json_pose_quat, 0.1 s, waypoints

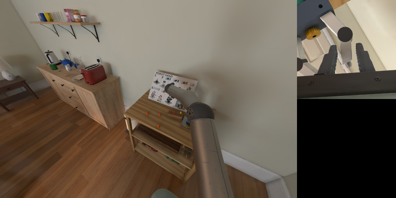R 667 180 979, 22 -85 -48, 90 0 43, 32. Base. Camera 7 193 1486, 67 39 -63, 51 -86 0
{"arm": {"position": [0.667, 0.180, 0.979], "rotation": [0.471, 0.679, 0.526, -0.200], "gripper": 0.032}, "base": [0.000, 0.000, 0.000]}

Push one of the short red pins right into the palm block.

{"arm": {"position": [0.662, 0.199, 0.988], "rotation": [0.470, 0.681, 0.525, -0.197]}}
